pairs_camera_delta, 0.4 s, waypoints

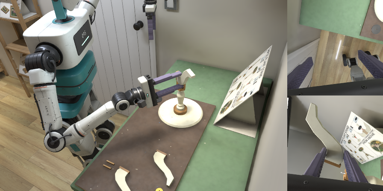R 148 -64 968, 92 -34 17, 20 81 55, 48. L 51 -366 1344, 8 78 62, -14 63 -77, 128. Base. Camera 1652, -8 -78 -62

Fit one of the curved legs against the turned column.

R: position x=+31 y=-23 z=+38 rotation rx=-9.1 ry=+4.3 rz=+6.3 grip=-10 | L: position x=-1 y=-1 z=+0 | base forward=+0 left=+0 turn_left=+0.0
